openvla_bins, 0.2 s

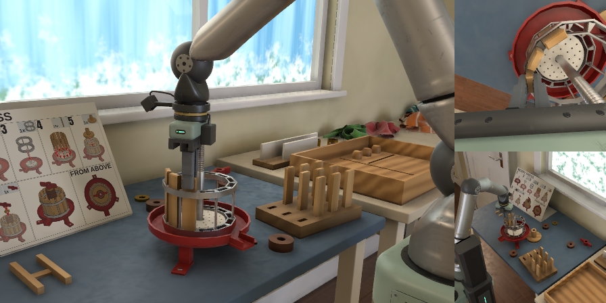R -72 57 895, -4 97 23, 25 -22 94, 9. Base. Camera 434, 3 -97 -23

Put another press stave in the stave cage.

128 128 128 128 128 128 60 128 128 128
